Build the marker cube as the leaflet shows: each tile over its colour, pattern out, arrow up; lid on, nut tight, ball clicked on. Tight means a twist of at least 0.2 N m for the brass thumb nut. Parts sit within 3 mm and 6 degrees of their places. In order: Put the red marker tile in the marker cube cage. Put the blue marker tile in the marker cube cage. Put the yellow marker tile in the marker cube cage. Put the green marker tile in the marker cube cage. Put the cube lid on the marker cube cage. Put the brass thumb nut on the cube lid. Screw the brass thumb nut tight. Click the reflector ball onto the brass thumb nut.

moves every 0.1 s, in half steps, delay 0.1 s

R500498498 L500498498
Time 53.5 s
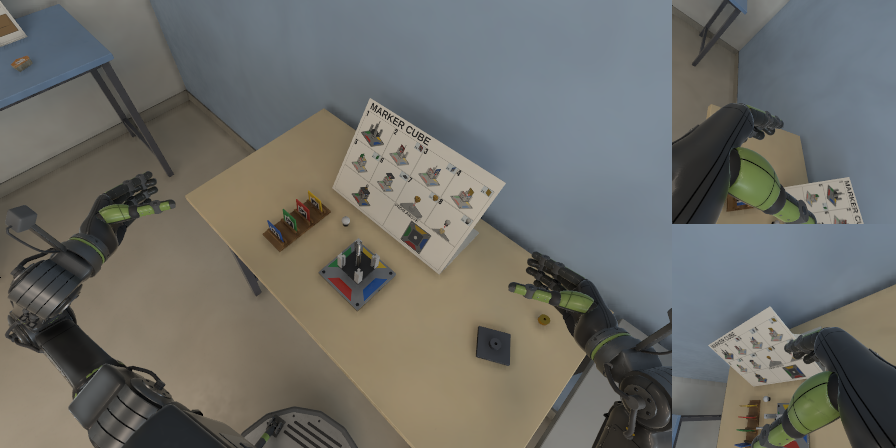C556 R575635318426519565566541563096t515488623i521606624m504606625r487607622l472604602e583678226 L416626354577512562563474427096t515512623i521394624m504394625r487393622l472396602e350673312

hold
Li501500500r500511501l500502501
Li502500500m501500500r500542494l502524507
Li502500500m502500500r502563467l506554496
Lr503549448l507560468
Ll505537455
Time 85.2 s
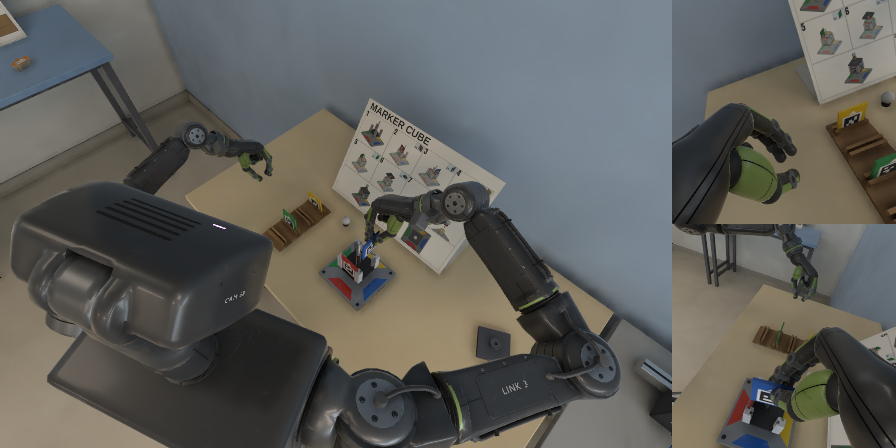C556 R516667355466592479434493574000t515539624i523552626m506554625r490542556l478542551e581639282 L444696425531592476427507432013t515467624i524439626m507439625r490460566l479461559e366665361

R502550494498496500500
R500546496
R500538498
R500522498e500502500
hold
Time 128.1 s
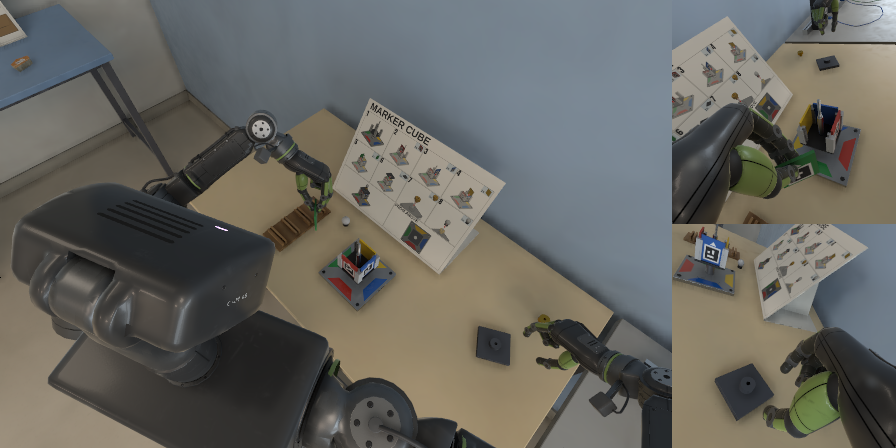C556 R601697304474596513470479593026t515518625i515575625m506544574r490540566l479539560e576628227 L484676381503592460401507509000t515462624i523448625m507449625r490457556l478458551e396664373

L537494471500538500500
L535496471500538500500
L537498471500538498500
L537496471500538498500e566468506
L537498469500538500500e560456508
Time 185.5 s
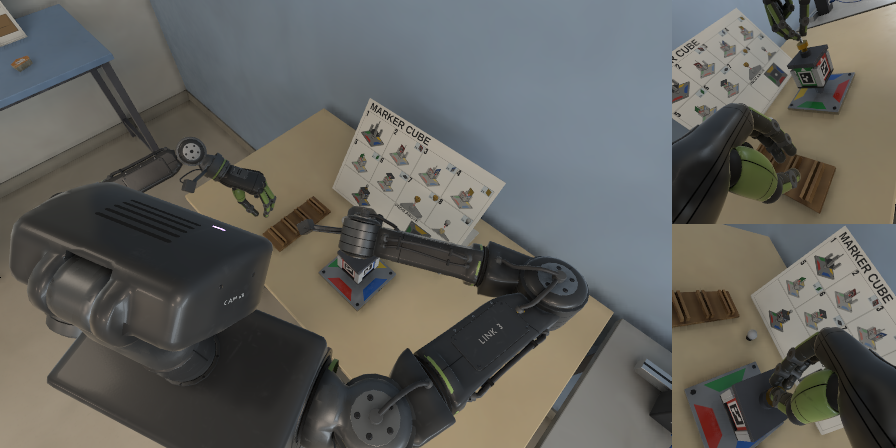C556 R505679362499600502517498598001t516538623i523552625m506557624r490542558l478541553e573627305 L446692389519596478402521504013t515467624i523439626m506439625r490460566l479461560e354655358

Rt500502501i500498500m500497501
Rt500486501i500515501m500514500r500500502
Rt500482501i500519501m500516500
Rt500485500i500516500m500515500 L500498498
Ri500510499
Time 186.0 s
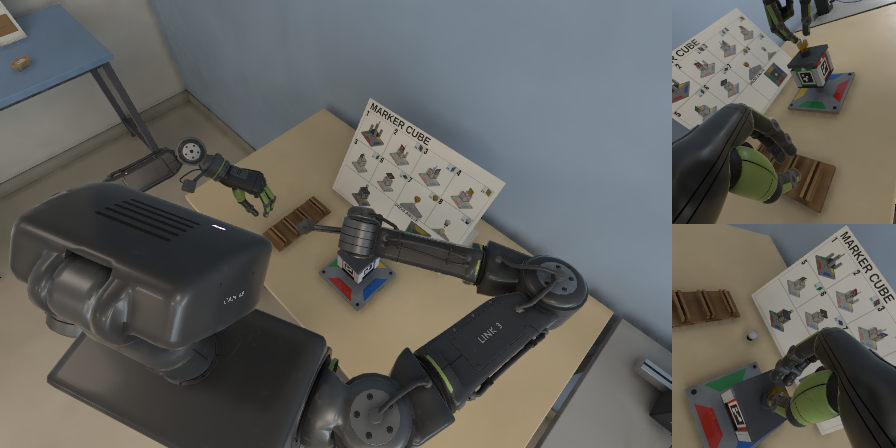C556 R505679362499600502517499599021t515528625i524563626m506566625r490540566l479539559e573627305 L446692389519596478402521504013t515467624i523439626m506439625r490460566l479461560e354655358

hold
hold
hold
hold
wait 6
R502498496500462500500
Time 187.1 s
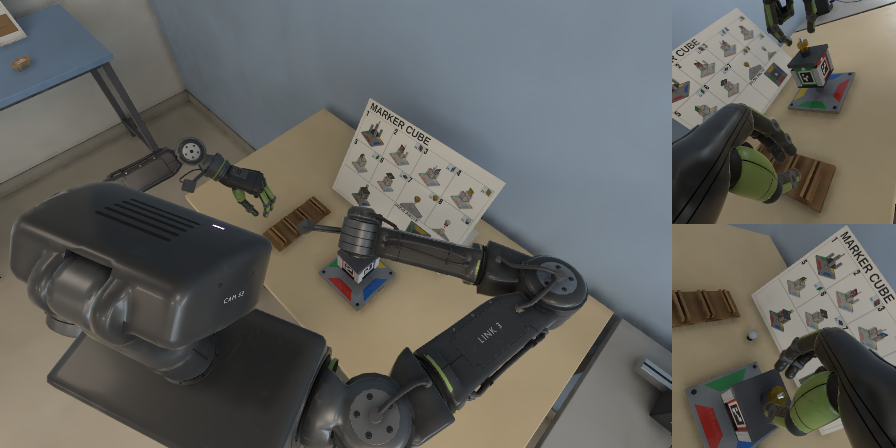C556 R505679362499600502517499599036t515521624i524573625m506572626r490540566l479539559e573627305 L446692389519596478402521504013t515467624i523439626m506439625r490460566l479461560e354655358

R500498496500426502500
R502498496500412502500
R502498496500410502500e521474457 Le502500502
R502496500502416504500
R502494502502424504500
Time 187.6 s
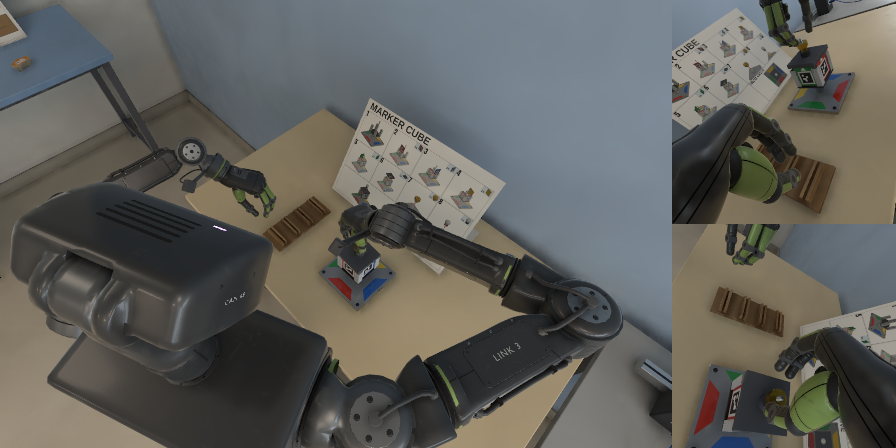C556 R505680361499600499451500587036t515521624i524573625m506572626r490540566l479539559e578624294 L446692389519596478402520504013t515467624i523439626m506439625r490460566l479461560e354655358

R500496500502444504500
R498496500502472502500
R500498498
hold
hold
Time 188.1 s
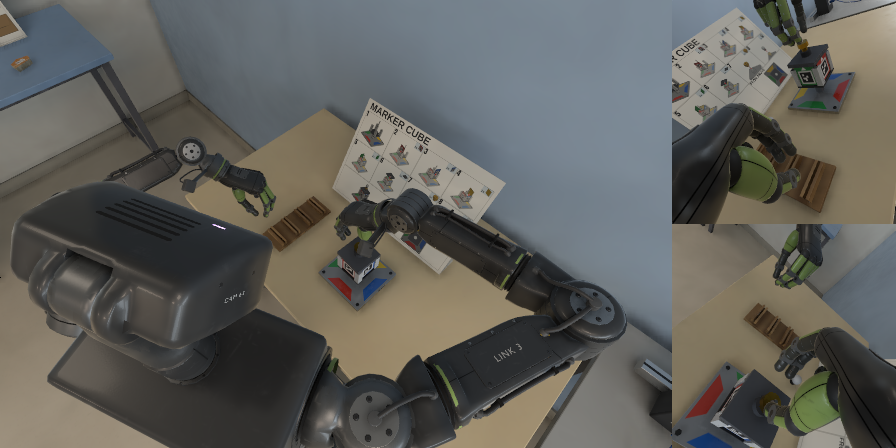C556 R505679362498600500426499567036t515521624i524573625m506572626r490540566l479539559e579624293 L446692389519596478402521504013t515467624i523439626m506439625r490460566l479461560e354655358

R512504494500500498500
R522510493
R518524493500500498500e504506492
R506534496e500506502
R500524498
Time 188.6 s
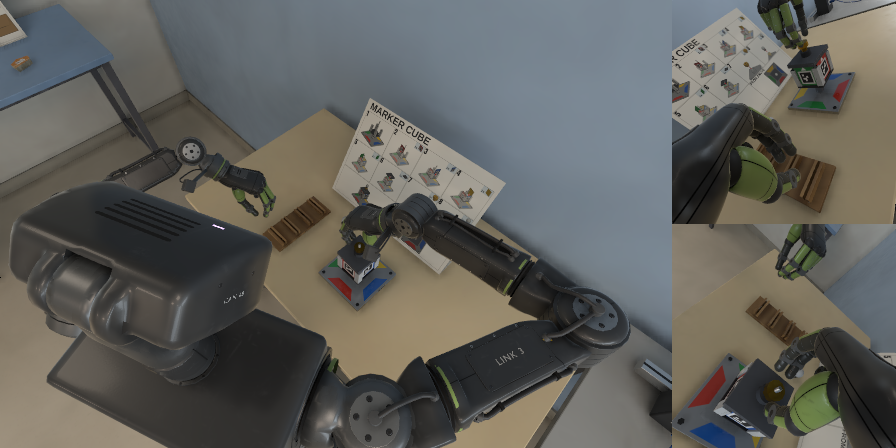C556 R508683361499600500426500567036t515521624i524573625m506572626r490540566l479539559e580625291 L446692389519596478402521504013t515467624i523439626m506439625r490460566l479461560e354655358

hold
R500498498
hold
Rt500506500i500495500m500495500
hold
Rt500506500i500495500m500495500
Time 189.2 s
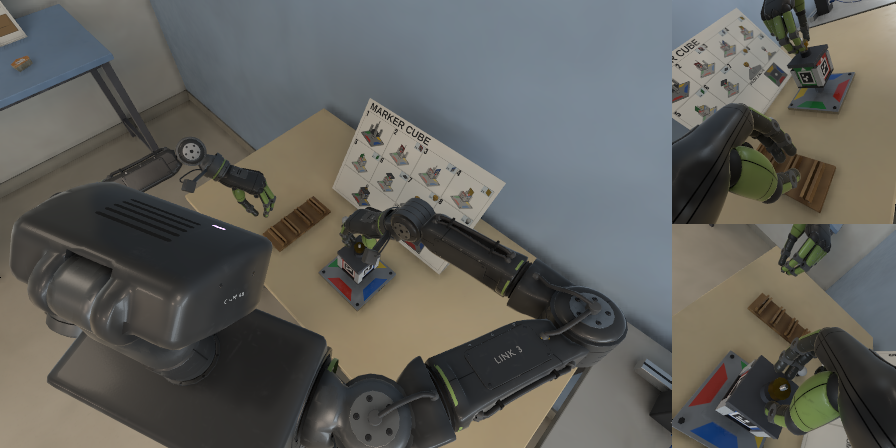C556 R508685361500600500426500567031t515524625i524570625m506570626r490540566l479539559e579625292 L446692389519596478402521504013t515467624i523439626m506439625r490460566l479461560e354655358

Rt500505500i500495500m500494500
Rt500504500i500495500m500495500
Rt500499500i500495500m500494500
Ri500495500m500499499
Ri500495500
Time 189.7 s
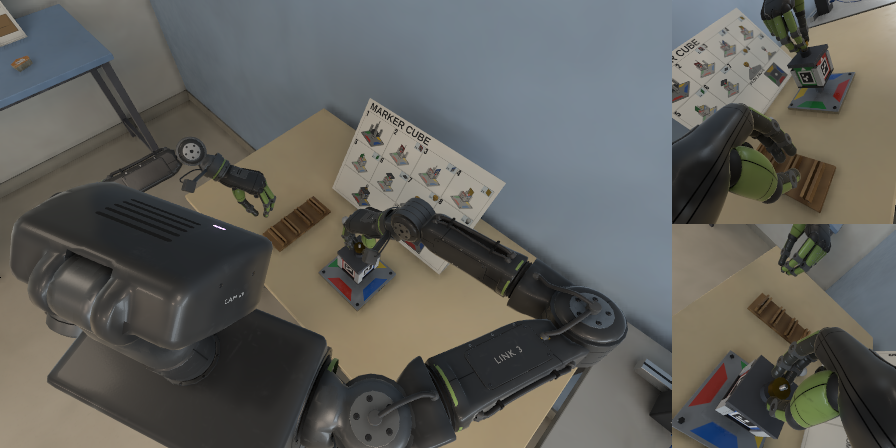C556 R508685361500600500426500567021t515527625i524562625m506564626r490540566l479539559e579625292 L446692389519596478402521504013t515467624i523439626m506439625r490460566l479461560e354655358

Ri500495500
Rt501512497i499496498m500493498r500500499l500500499
Rt502520495i498493497m500490497r500500497l500500497
Rt501517495l501500497
R502498498500504500500t501519494i498492497m500490496r500500497
R500498498500522500500t502521493i498490496m500488495r500500497l501501498
